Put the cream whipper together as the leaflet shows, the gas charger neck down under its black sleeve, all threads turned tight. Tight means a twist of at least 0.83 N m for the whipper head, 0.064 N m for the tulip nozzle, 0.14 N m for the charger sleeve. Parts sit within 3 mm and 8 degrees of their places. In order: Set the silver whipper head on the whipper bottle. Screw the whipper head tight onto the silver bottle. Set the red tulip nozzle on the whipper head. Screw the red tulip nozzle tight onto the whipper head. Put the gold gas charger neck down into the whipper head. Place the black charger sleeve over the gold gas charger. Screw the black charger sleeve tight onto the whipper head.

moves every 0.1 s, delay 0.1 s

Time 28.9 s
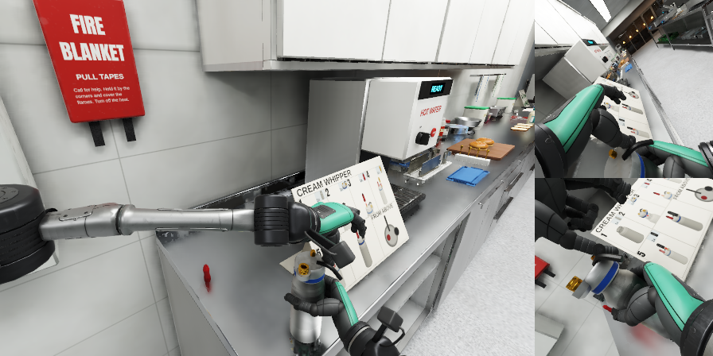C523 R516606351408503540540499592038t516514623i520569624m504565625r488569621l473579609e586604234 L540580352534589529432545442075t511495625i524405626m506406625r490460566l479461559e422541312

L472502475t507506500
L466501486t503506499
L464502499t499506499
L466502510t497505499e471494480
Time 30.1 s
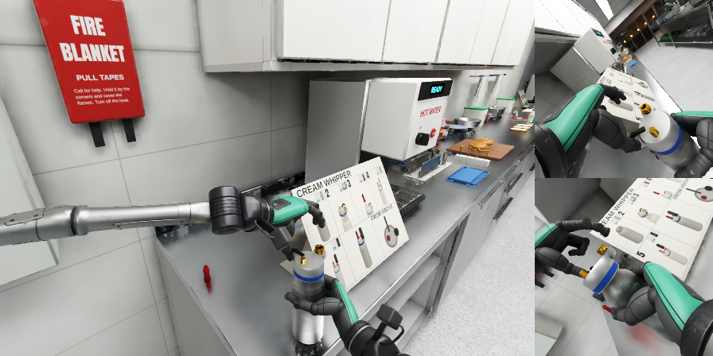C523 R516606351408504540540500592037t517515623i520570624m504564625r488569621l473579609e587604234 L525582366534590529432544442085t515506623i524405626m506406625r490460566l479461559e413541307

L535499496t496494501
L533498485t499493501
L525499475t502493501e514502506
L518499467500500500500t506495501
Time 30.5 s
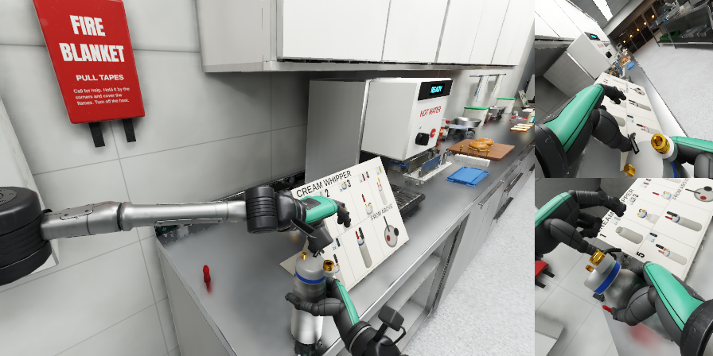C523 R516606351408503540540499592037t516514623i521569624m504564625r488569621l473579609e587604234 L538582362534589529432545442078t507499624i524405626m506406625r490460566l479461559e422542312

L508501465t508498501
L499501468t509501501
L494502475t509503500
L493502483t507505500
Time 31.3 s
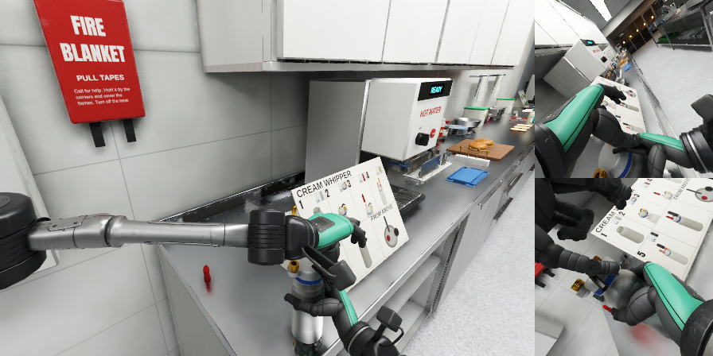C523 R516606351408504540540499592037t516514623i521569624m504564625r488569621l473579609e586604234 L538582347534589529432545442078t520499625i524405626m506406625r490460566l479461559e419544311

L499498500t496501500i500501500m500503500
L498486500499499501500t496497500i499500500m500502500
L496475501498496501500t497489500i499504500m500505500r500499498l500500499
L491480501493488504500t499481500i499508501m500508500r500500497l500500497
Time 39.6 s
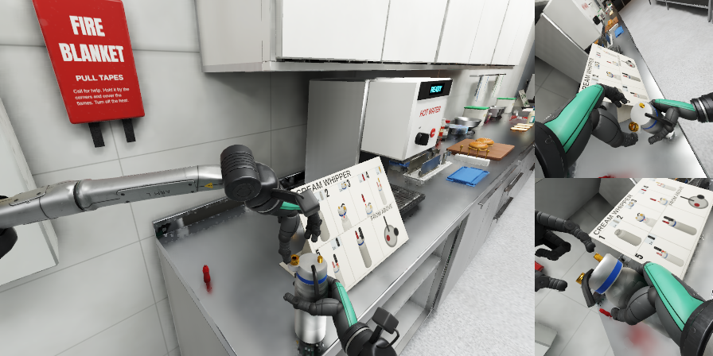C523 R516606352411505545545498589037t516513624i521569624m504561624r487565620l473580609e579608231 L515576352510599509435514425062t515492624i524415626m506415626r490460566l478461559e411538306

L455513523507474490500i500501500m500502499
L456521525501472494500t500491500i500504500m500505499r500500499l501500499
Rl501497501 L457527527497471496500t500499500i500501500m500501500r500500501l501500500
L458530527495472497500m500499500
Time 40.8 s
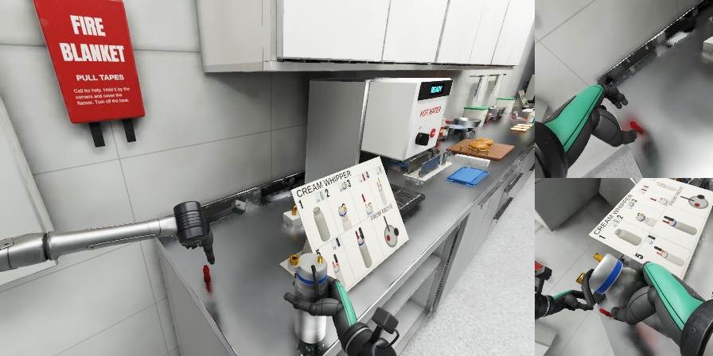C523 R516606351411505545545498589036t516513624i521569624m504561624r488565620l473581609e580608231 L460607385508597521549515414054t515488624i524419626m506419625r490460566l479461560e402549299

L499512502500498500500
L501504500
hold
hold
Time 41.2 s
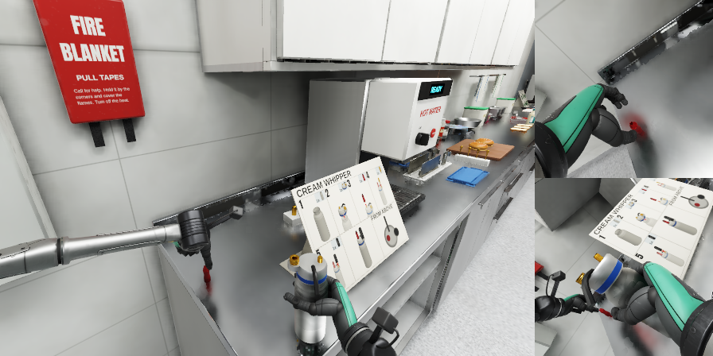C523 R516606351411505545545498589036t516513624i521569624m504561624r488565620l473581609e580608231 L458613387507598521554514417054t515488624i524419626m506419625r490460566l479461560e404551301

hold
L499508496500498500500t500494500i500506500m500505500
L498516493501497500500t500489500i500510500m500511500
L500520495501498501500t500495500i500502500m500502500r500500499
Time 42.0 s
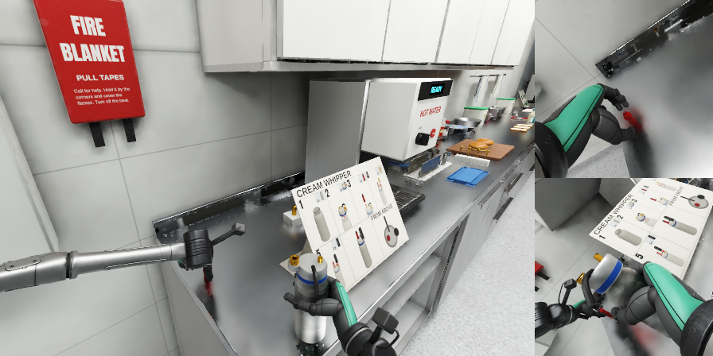C523 R517606351411505545545498589036t516513624i521569624m504561624r488565620l473581609e580608231 L458624385506597522557515419038t515480625i524427626m506426625r490460566l479461560e406556302

Lt500498500i500502500m500501500l501500500
L500500500t500492498i500504499m500503499r500500499l500500499
Lt500499500i500500499m500501500r500500501l500499500
Rt500513499m500499499r499500500l500497501 Li500499500m500501500
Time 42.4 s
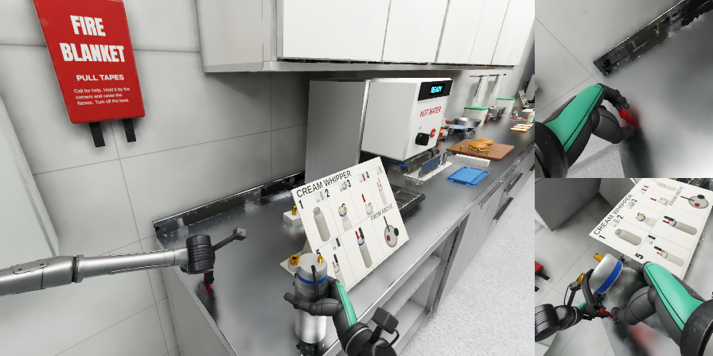C523 R516606352411505545545498589036t516513624i521569624m504561624r488565620l473581609e580608231 L458626385506597522557515419028t515474624i524432625m506429624r490460565l479461559e406556302

Li500497501l500500501
Lt500499501i500501501m500502501
Rl500498500 Lt500495500i500504500m500504500
Li500506500m500504500
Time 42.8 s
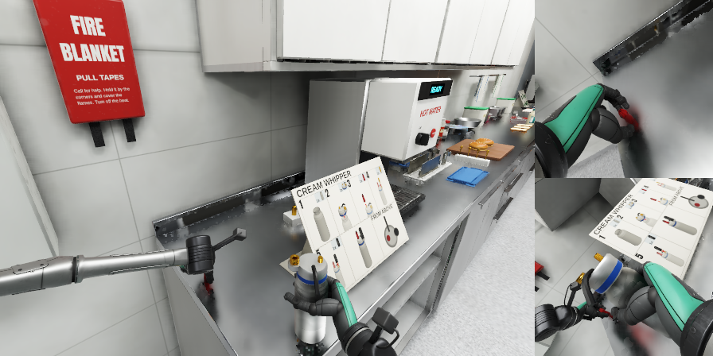C523 R516606351411505545545498589035t517514624i521569624m504560623r487566620l472581609e580608231 L458626385506597522557515419032t515476624i524429626m506429625r490460566l479461560e406556302

Lt500494500i500506500m500505500
Li500505500m500504500
Lt500496500i500506500m500504500
Lt500495500i500506500m500505500
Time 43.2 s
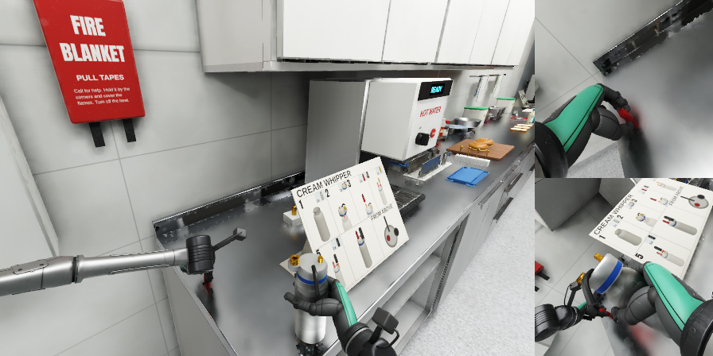C523 R516606351411505545545498589035t517514624i521569624m504560623r487566620l472581609e580608231 L459626385506597522557515419018t515469625i524437626m506436625r490460566l479461560e406556302

Lt500495500i500506500m500505500
Lt500500499i500501500m500505500
Lt500498499i500503499m501500500
Rt498512499l501497500 Lt501492498i499505498m500501499r500500499l500500499
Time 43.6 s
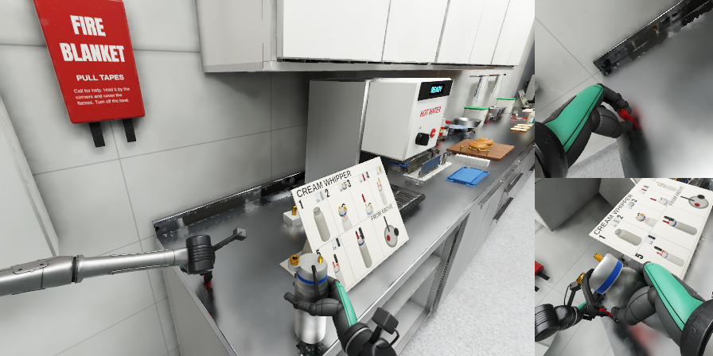C523 R516606352411505545545498589035t516514624i521569624m504560623r487566620l472581609e580608231 L458626385506597522557515419012t515468625i524441626m506440625r490460566l479461560e406556302

Lt501487497i499506498m500502498r500500497l501500497
Lt501486496i499506498m500504498
Li498507498m500505498r500500497
Lt502488496r500500497l501500497
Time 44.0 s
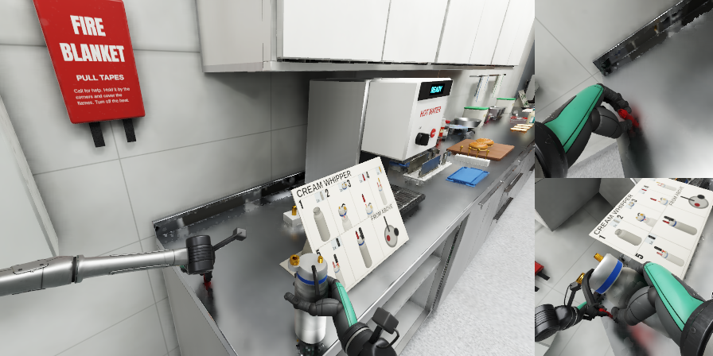C523 R516606352411505545545498589035t516514624i521569624m504560623r487566620l473580609e580608231 L458626385506597522557515419010t514466624i524441626m506440625r491460564l479461557e406556302

Lt502491498i498506498m500504499
Li499507498r499500497
Lr499500497l500500498
L500497500l500500498
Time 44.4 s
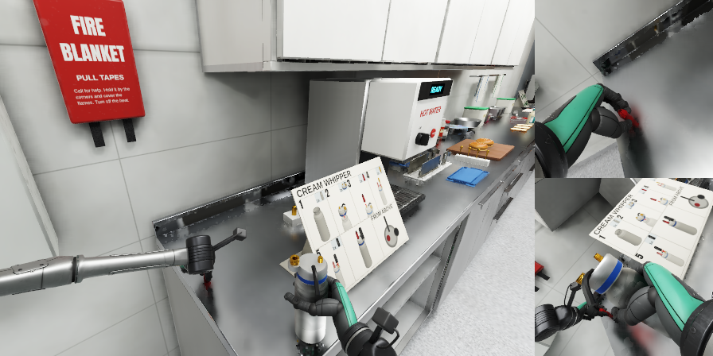C523 R516606352411505545545498589035t516514624i521568624m504560623r487566620l473580609e580608231 L459626385506597522557515419010t515466625i524441626m506440625r490460561l480461555e406556302

L503483499500500499500t502490497i499506498r500499497l500500498
L507467497501500497500
L517456492502499494500l500499499
L527451488503498492500
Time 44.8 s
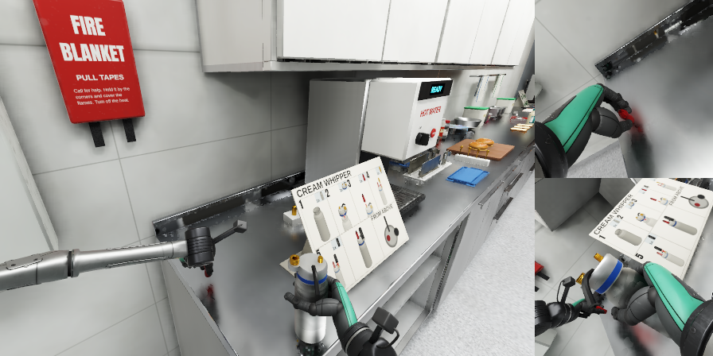C523 R517606351411505545545498589035t516514624i521568624m504560623r487566620l473580609e580608231 L461616384509597523557514419010t515466625i524441626m507440625r490459558l479461552e404552301

L532449486503498490500t502488496i498507498m499504498r500499499l500499499e501486503
L533450486503498490500t502487496m499505498l500499499e503486504
L534452485503498490500i498508497r500499499e507489506
L537454483502499491500r499499499l500499499e511488509
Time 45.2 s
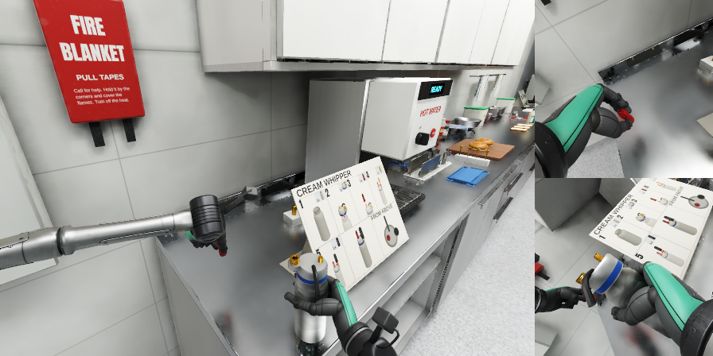C523 R516606352411505545545498589035t516514624i521568624m504560623r487566620l473580609e580608231 L473596379520594528561510422010t515466624i524441626m506440625r490459557l478459551e405548302

L540459480499500492500e516490512
L544463477497500494500e523491515
L547470474496500496500e529490517
Rt499512500i500491498m500501501l500497501 L549475472494501497500
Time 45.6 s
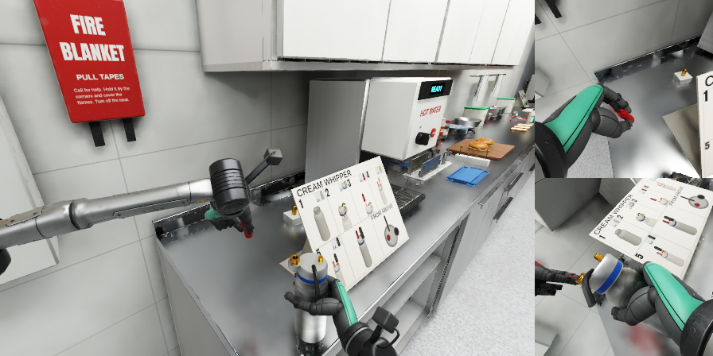C523 R516606351411506545545498589035t516514624i521568624m504560623r487566620l473580609e580608231 L494576369532591528563501422010t515466624i524441626m506441625r490458556l478458551e415542309

L549479471493501500500
L550482470494499504500
Rl501498500 L550491470496495513500e569475514
Re500500500 L547500472498492521500e578463505
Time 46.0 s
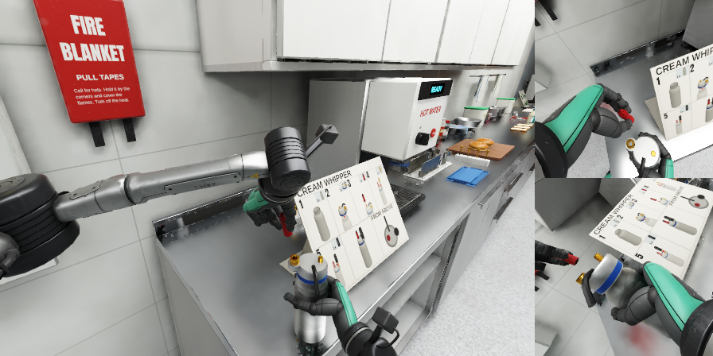C523 R517606351411506545545498589036t516513624i521567624m504561624r487566620l472581609e580609231 L516568355529594520564496423010t515466624i524441626m506441625r490458556l478458551e439535316

L531508481500494518500e558472498
L514511491501497509500e529483496
L501513497500499503500e509494498
L498505500t502488496m500504498r500499500e503493498
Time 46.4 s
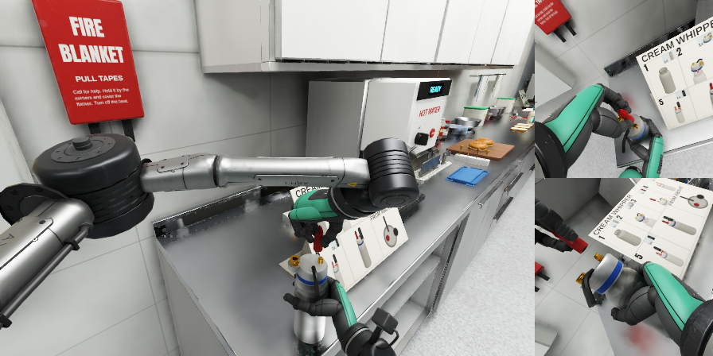C523 R516607352411505545545498589036t516513624i521567624m504561624r487566621l473581609e579608231 L526572348507598521569511429009t515466624i524441626m506441625r490458556l478458551e454528316

Re499501500 L499502500499500500500t502491497i499506498m500503499e501494498
L501500500e501495499
Le501495499
hold
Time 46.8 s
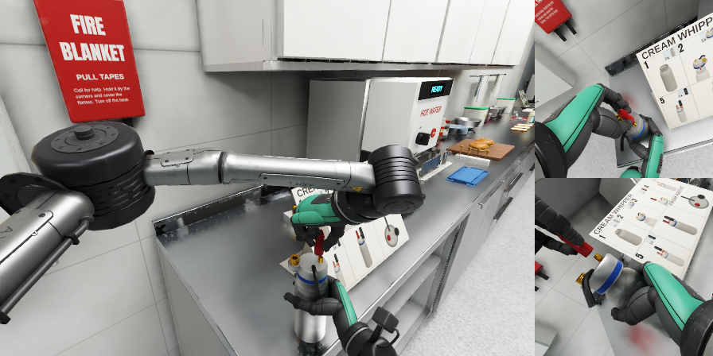C523 R516606351411506545545498589036t516513624i521567624m504561624r487566621l473581609e580608231 L526573348506598521569511429010t515466624i524441626m506441625r490457556l478458551e456525314

hold
hold
hold
hold
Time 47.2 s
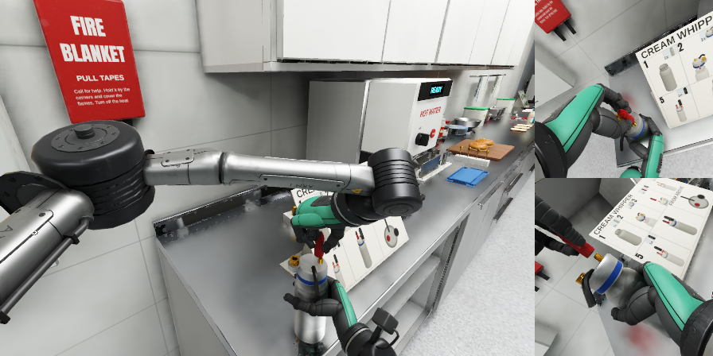C523 R517606352411505545545498589036t516513624i521567624m504561624r487566621l473581609e580608231 L526573348506598521569511429010t515466624i524441626m506441625r490457556l478458551e456524314

L501500499501500500500
L502501498502500501500e504495498
L502502498e503494498
Le502494498
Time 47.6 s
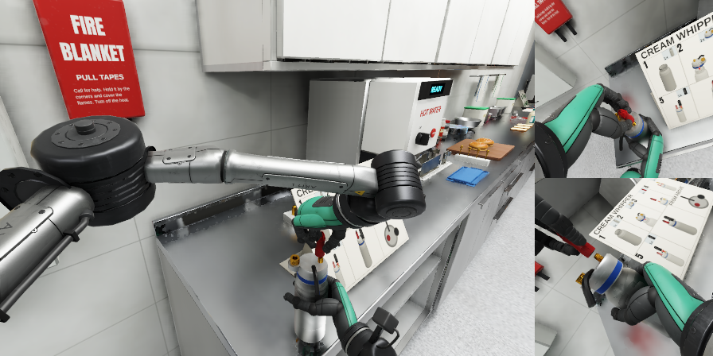C523 R516606351411505545545498589036t516513624i521567624m504561624r487566621l473581609e580608231 L527574348505597522569513429010t515466624i524441626m506441625r490457556l478458551e457523314

L500501500
Le501494498
L500501500
L500502499e502491497
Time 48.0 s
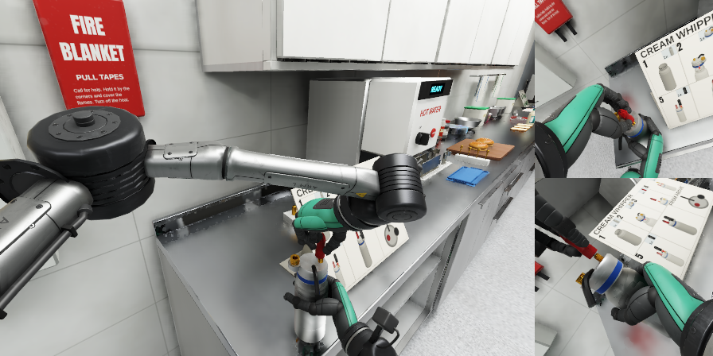C523 R516606351411505545545498589036t516513624i521567624m504561624r487566621l473581609e580608231 L527574348505597522569513429010t515466624i524441626m506441625r490457556l478458551e457520313

Rt501513499r501500500l500497501 L500503500e503492497
L500502500e503495498
L500503500e501495498
Rt499513500l500499500 L499503500e503495498
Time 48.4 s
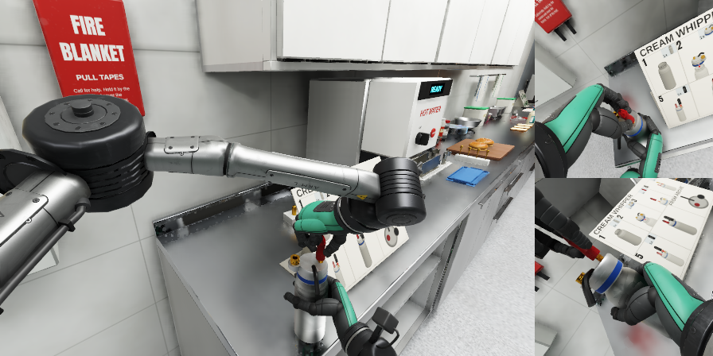C523 R516606351411505545545498589035t517514624i521567624m504561624r488566621l472581609e580608231 L527576348505597522569513429010t515466624i524441626m506441625r490457556l478458551e458517312

L499503499e502495498
hold
L500499500t501489497i498508498
hold
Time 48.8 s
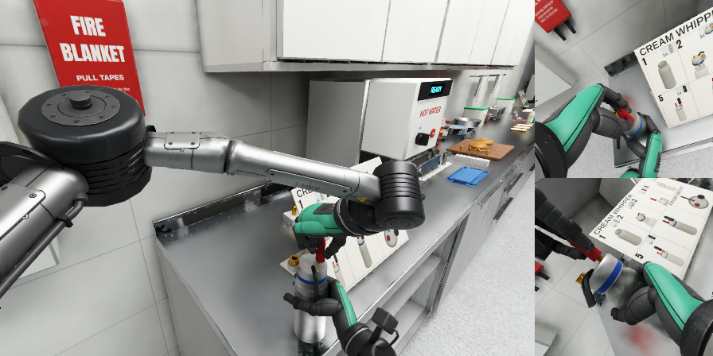C523 R516606352411505545545498589037t516513624i521568624m504561624r488566621l472582609e580608231 L527576347505597522569513429010t515466624i524441626m506441625r490457556l478458551e458516312

Lm500503498
L499500500
L499500500
hold
L499500500500502500500
L499500500500508500500
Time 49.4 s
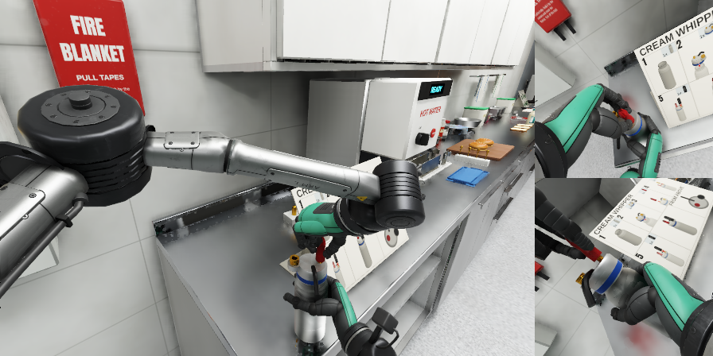C523 R516606352411505545545498589037t516513624i521568624m504561624r488566621l472582609e580608231 L527576348505597522569513428010t515466624i524441626m506441624r490457556l478458551e458516312

L499500500501516500500
L498500500501524499500t501488496i498508497
L497500500501532499500t502487496i498509497
L497500500501538499500
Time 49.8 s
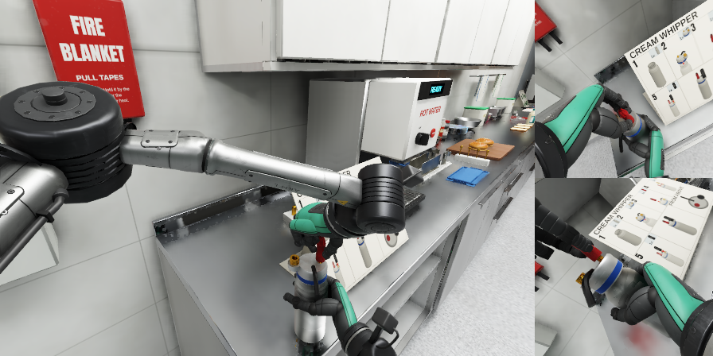C523 R516606352411505545545498589037t516513624i521568624m504561624r488566621l472582609e579608231 L527576348512597521546513412010t515466624i524441626m506441624r490457556l478458551e446515312

L498500500501541499500t501487496
Rt500514499i499493499l501497500 L498500501501542499500
L499500501501542499500
L499499501501542499500
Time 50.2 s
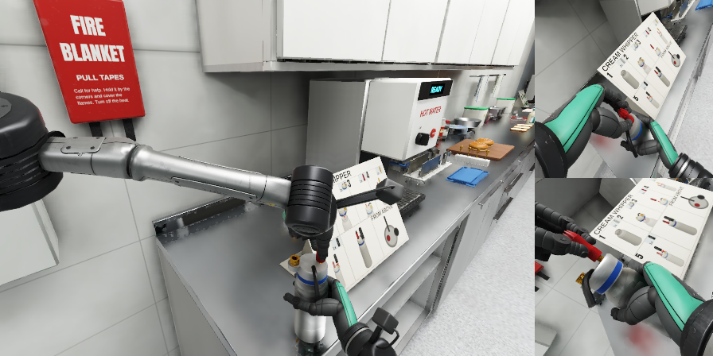C523 R517606351411505545545498589037t516513624i521568624m504561624r488566621l473582609e580608231 L527576348521597513495514401009t515466624i524441626m506441624r490457556l478458551e430517310

L499499501501541499500
L499499501501537498500e479506492
L500498502501533498500
L501497502501521498500
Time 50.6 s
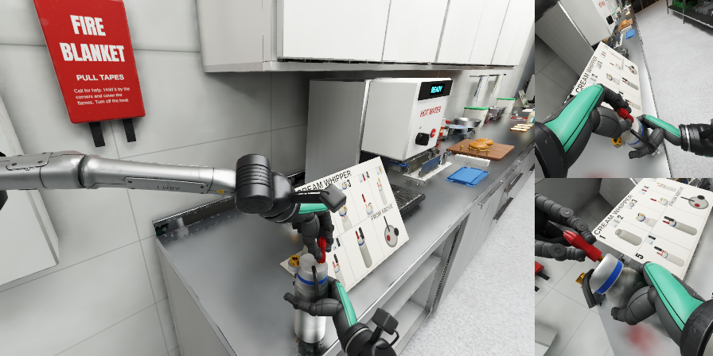C523 R517606351411505545545497589036t516514624i521568624m504561624r488566621l473581609e580608231 L526577348524597500440515421009t515465624i524441626m506440624r490457556l478458551e417522307

L501497501501508498500
Rt501513499l500497501 Le500497499
hold
hold
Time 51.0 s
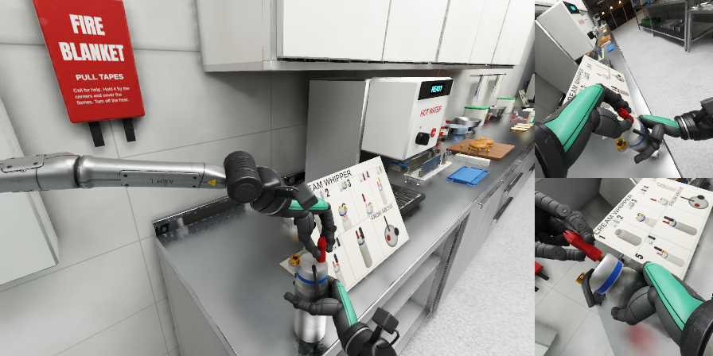C523 R517606351411505545545498589036t516514624i521568624m504561624r488566621l473581609e580608230 L526577348525597496426516434010t514465624i524441626m506440625r490457556l478458551e416523306

L500499499500500500500
Ri500492498l501498500
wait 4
L500499500
Lt503488496i498510496
hold
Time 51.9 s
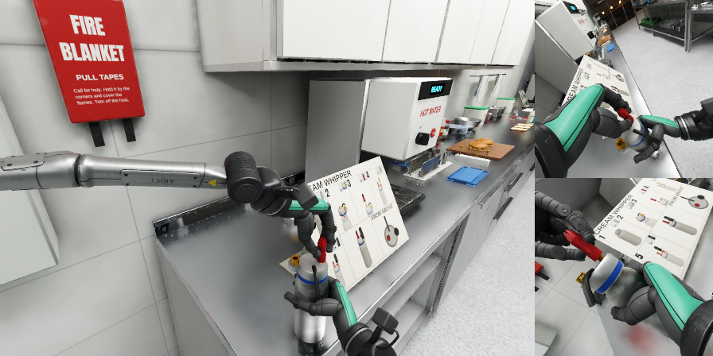C523 R516606351411505545545498589035t517514624i521567623m504561624r488566621l473581609e580608230 L526577348524597496426516434010t514465624i524441626m506440625r490457556l478458551e416523306

hold
L500498499500497501500t502492498i499507498m500503499
L500498499499491502500t500498500i500502500m500501500
L500498498496477505500t500501500i500499500m500499500e512495504
L501499498493463508500t500501500i499498500m500498500
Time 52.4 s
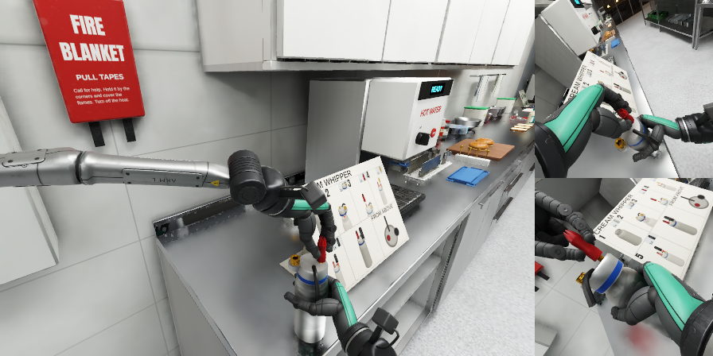C523 R516606351411505545545498589035t517514624i521567623m504561624r488566621l473581609e580608230 L526577348523597497433513427011t514466625i524441626m506440625r490457556l478458551e417521306

L502499500492457509500t501502500i499498500m500498500
Rt499512499i500493499 L501499501491455509500t501503500i500497500m500498500
L500500501489454507500t501507500i500491500m500494500r500501502l500501501
L500500501488453505500i500491499r500500504l501502505
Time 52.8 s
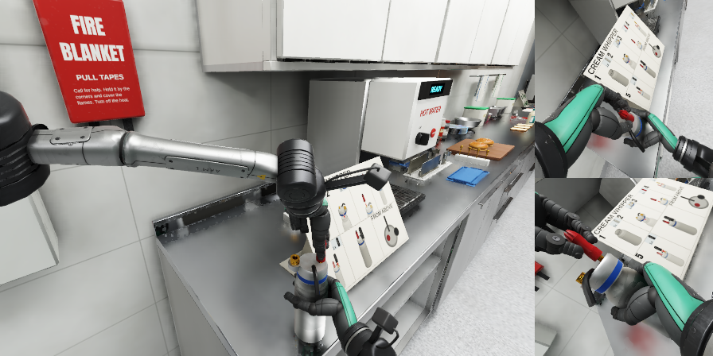C523 R516606351411505545545498589035t517515624i521567623m504561624r488566621l473581609e580608231 L526576348514599496491498400017t515469624i524437626m506437625r490457556l478458551e430515309

L499499501488454503500i500495499m501497500r500501504l500501504
L499500501488454501500r500502507l501502504e537496501
L498500501488454499500i500501500l501501504
L498499500488454497500i500501500r500501504l501501504e526501500
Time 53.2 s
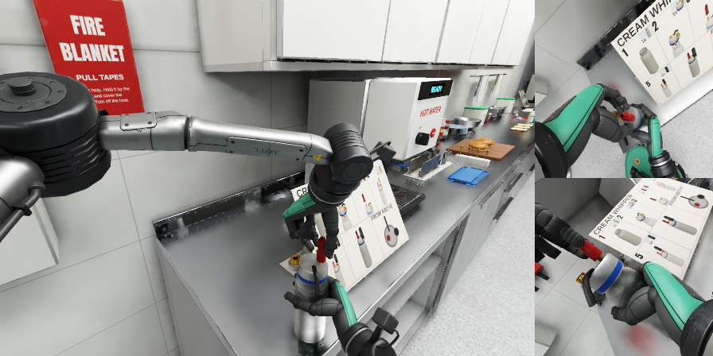C523 R516606351411505545545498589034t516515624i521567623m504561624r488566621l473581609e580608231 L526576348520597489563479425027t515474624i524431625m507432625r490460564l479461556e450513311

L498500499489455494500r500500502
L498499499491455493500
L498499499494455493500r500500501l500500501
L498499498496454494500
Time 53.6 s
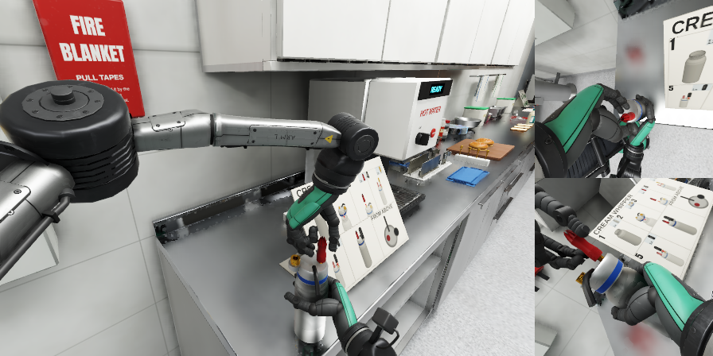C523 R516606351411505545545498589034t516515624i521567623m504561624r488566621l473581609e580608231 L526575348536593496592464485027t515474624i524432625m507432625r490460566l479461559e455515312

L499499497498454496500
L500499497499454499500
L502499497499454500500
L502499497499454500500e506499499
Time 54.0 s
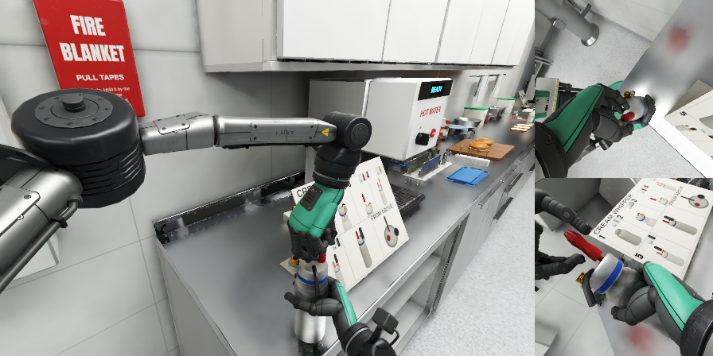C523 R516606351411505545545498589034t516515624i521567623m504561624r488566621l473581609e580608231 L526575348536592517582460541027t515474624i524432625m507432625r490460566l478461559e456517312

L502499498499454500500
L502499498500456500500
L501499499500471501500
hold
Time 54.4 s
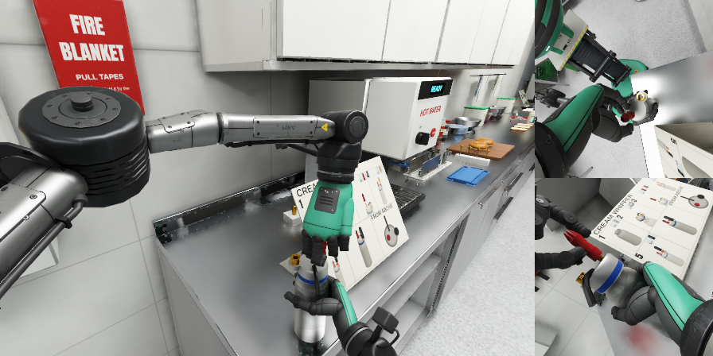C523 R516606351411505545545498589034t516515624i521567623m504561624r488566621l473581609e580608231 L527575348517592536538460584027t515474624i524432625m507432625r490460566l478461559e458516312

hold
L500500500500500499500
hold
Lt500498500i500502500m500502500
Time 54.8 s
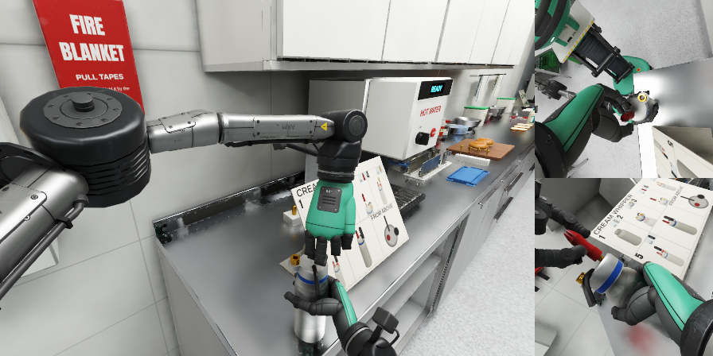C523 R516606351411505545545498589034t516515624i521567623m504561624r488566621l473581609e580608231 L527575348517592536537460584027t515474624i524432625m507432625r490460566l478461559e458516312

L499501500500502501500t500495500i500505500m500505500
L499502500499503501500t500495500i500505500
L500501500499506501500t500495500i500505500m500505500
L500500500500509500500t500497499i500502499m500501499
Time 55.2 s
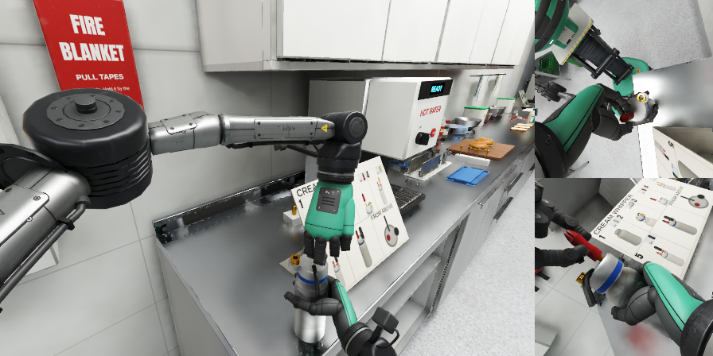C523 R516606351411505545545498589034t516515624i521567623m504561624r488566621l473581609e580608231 L526575348517592534541462583017t515470625i524437625m507437625r490460566l478461559e459517312

L499500500501518500500t501489497i499505498m499505498r500500498l501499499
L498500501501528500500t501486495i499506498m499506497r500500497l501500497
L497500502501539500500t500489497i499504499m500506498
L497500503501549500500t500487496i499505499m500508497r500500497l501500497e495496499
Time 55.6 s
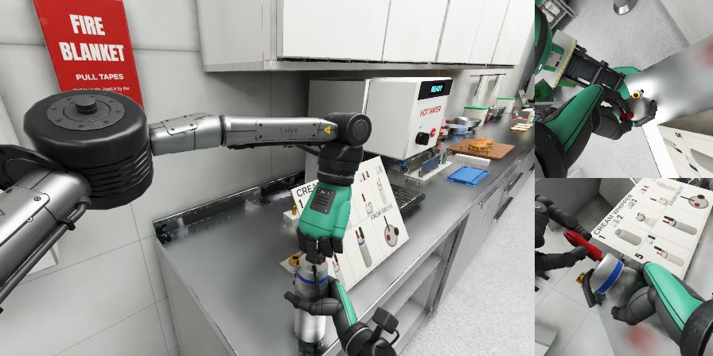C523 R516606351411505545545498589034t516515624i521567623m504561624r488566621l473581609e580608231 L526575348527592528565461565013t516467624i523440624m506438625r490460564l479461558e459517312

L498500503501553500500t500486495r500500497l501499497
L499500503501554500500i499505498
L500500503501554500500t499488496i499504499r500500497l500500498
L501500504502554500500m500507498l500500498e488497500
